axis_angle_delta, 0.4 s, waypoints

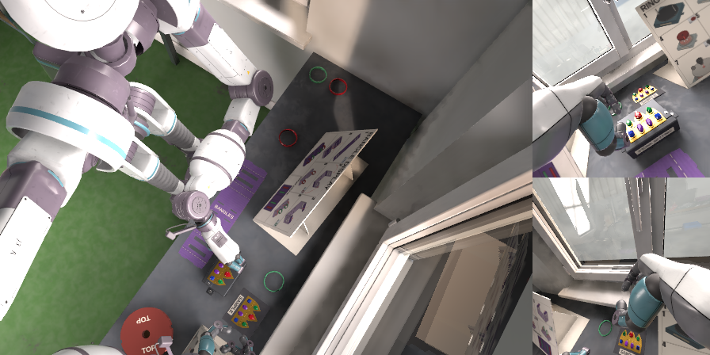R 461 -497 306, 19 68 -71, 97 -26 0, 12, tips 24 35 133, 26 81 135, 9 54 93. L 362 -319 85, 17 -17 -97, -89 40 -22, 11, tips 24 -36 133, 26 -80 135, 9 -55 93. Camera 513 -391 1420, -9 26 -96, 96 29 -1

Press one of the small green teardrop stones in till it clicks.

right position: 0.0 0.0 0.0; rotation: -0.41 0.91 -0.05 0.1; gripper: 1.2; thumb: 0.0 0.0 0.0; index: 0.0 0.0 0.0; middle: 0.0 0.0 0.0
left position: 0.7 -0.2 1.1; rotation: -0.53 -0.43 -0.73 8.8; gripper: 1.1; thumb: 0.0 0.0 0.0; index: 0.0 0.0 0.0; middle: -0.1 0.0 0.0
